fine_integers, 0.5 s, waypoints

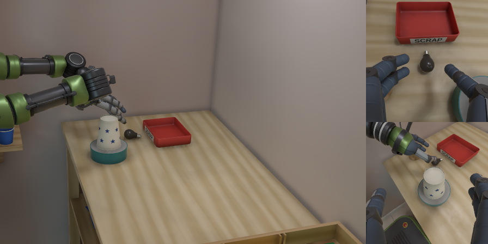R 391 4 204, 50 61 -61, 77 -64 0, 126, tips 0 -75 145, 12 74 147, -12 74 146. L 531 158 89, 69 -17 -70, -24 -97 0, 55, tips 0 37 146, 12 -36 146, -12 -35 147. Base. Camera -68 -1469 835, 42 81 -40, 90 -44 6
39111,421,20442,-22859,-10788,-11158,12610,0,-7528,14535,1152,7386,14655,-1151,7428,14648,53094,15845,8916,27938,-3437,11618,5521,0,3687,14560,1152,-3557,14629,-1151,-3531,14651,0,0,0

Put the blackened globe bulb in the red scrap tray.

39136,436,20459,-22842,-10776,-11170,12610,0,-7496,14484,1151,7376,14662,-1151,7418,14655,53839,15210,6980,28336,-2378,11750,5528,0,3682,14507,1152,-3513,14648,-1151,-3521,14664,26,-3,0
